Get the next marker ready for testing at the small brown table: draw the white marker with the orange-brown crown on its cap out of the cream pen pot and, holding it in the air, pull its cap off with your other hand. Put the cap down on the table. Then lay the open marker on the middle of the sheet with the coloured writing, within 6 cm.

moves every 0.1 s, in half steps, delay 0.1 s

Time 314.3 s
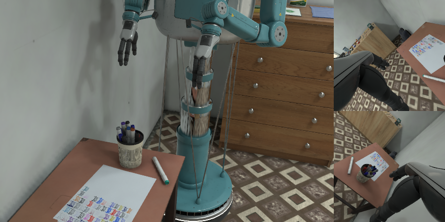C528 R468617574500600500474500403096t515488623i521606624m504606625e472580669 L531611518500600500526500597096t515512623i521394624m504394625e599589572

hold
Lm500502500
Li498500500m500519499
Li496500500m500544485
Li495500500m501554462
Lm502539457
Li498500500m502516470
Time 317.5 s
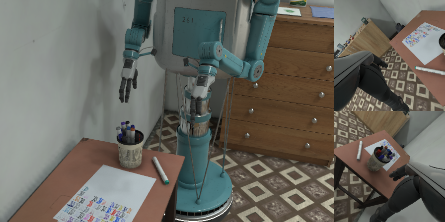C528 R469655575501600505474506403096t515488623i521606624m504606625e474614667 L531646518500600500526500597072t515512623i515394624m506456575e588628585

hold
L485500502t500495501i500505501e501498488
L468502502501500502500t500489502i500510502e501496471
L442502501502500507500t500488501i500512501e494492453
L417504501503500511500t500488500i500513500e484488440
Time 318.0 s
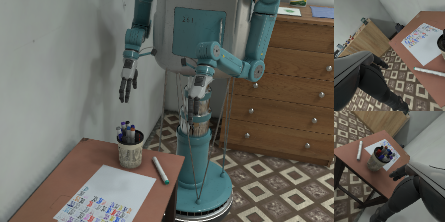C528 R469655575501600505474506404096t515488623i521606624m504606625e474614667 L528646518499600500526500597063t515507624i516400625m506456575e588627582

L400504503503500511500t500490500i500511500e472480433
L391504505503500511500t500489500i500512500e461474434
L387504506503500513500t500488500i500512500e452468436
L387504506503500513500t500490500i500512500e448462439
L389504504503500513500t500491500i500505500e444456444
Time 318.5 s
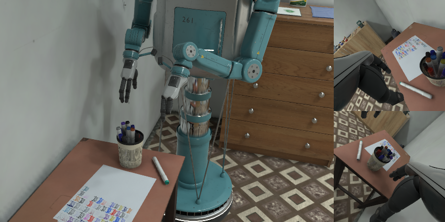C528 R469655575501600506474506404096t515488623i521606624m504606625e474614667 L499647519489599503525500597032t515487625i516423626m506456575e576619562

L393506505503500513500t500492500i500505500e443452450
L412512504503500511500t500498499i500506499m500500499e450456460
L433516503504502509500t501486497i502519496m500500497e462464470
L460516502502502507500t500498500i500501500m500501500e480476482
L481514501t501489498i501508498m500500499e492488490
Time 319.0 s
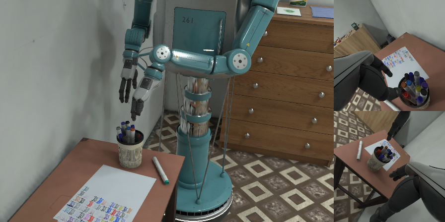C528 R469655575501600506474506404096t515488623i521606624m504606625e474614667 L478650520482598505525500597016t516477624i516435624m506456573e566610554

Lt499504501i498492502m500500502e499496496
L500504500499500502500
Lm500500501
Li500497500
hold
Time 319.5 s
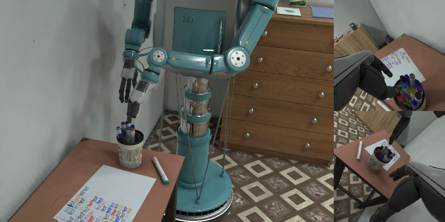C528 R469655575501600506474506404096t515488623i521606624m504606625e474614667 L476652520480598505526500597017t515476624i515431626m506457574e565609553

L500504500t500498500i500502500
L500512500e500496494
L500526500e501494490
L501538498e501492488
L500540500e500494492
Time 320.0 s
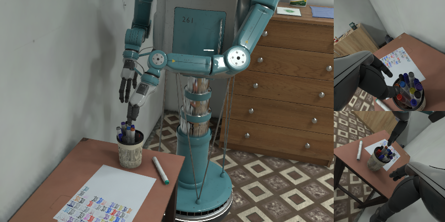C528 R469655575501600506474506404096t515488623i521606624m504606625e474614667 L476655520480598505526500597015t515474624i515432626m506457574e565608552

L500534500e500494494
L500530500e499496496
L502528499e497496497
L500522500e497496497
L500516500e497494495
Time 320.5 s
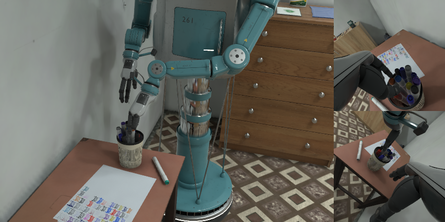C528 R469655575501600505474506404096t515488623i521606624m504606625e474614667 L476664520480598505526500597015t515474624i515432626m506457574e565607550

L500510500e497496495
hold
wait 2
Rt500505501i500495501m500494500 Lt500496500i500506500
Rt500511501i500489501m500489500
Rt500511501i500487501m500488500 Lt500496500i500506500
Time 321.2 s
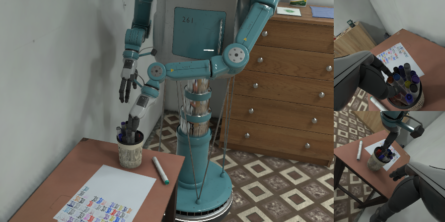C528 R469655575501600506474506404096t515489623i521604625m504605625e474614667 L476666520480598505526500597013t515473624i515433626m506457574e564606549

Rt500512500i500489500m500488500 Lt500496500i501506500
Rt500512500i500489500m500488500 Lt500496500i501506500
Rt500512500i500489500m500488500 Lt500496500i501507500
Rt500512500i500489500m500488500 Lt500498499i500504498
Rt500505500i500494500m500493500 Lt500494498i501507497m500500498
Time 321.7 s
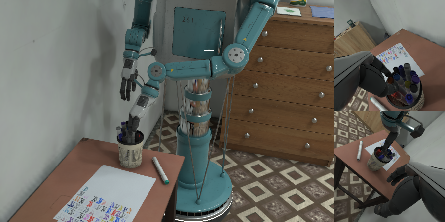C528 R469655575501600506474506404060t515509624i521584626m504585625e474614667 L476666520480598505526500597005t515469625i516441627m506457574e564606549

Rt500503500i500498500m500499500 Lt501489497i502510496m500500497
Rt500499500i500497500m500498500 Lt501489497m500500497
Rt500503500i500496500m500496500 Lt501489497i501510497m500500497
Rt500504500 Lm500500497
Rt500502500m500499500 Lm500500497
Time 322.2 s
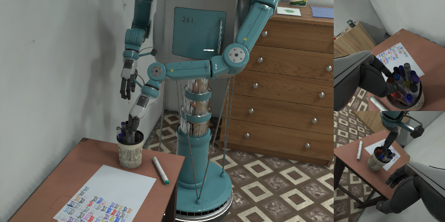C528 R469655575501600506474506404046t515515625i521576626m504576625e474614667 L476666520480598505526500597004t515468624i516442626m506457571e564606549

Rt500506499i500496499m500498499
R499498496499500498500t500501500i500499500m500499500 L500496500m500500497
R499494489498502493500t500501500i500501500 L500490500e500494492
R498488477495504488500m500501500 L500476500m500500497e503484480
R497482462490506481500 L500458500500502500500e506476469
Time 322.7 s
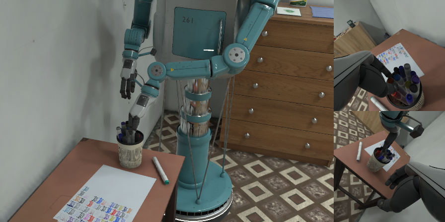C528 R468654573504600504474505404039t515519624i521574625m504574625e473615666 L476664520480598505526500597004t515468624i516442626m506456566e565605548

R496474451488508474500 L499436498500506500500m500499497e510464455
R496470445487510472500 L499416498500514500500e513450441
R494470443485510469500 L499398498501520498500e516438438
R495470441485510469500 L501386498501524498500e516428438
R494470443485510469500 L502388499503524503500e523426444
